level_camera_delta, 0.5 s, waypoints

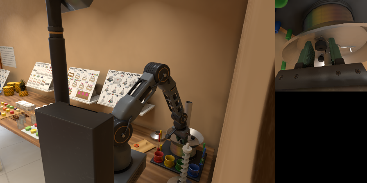R 305 584 929, 24 95 20, -63 0 78, 35. Base. Camera 727, 1 28 96, 100 -4 0

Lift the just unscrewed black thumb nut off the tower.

R499501499500500500482 B500500500
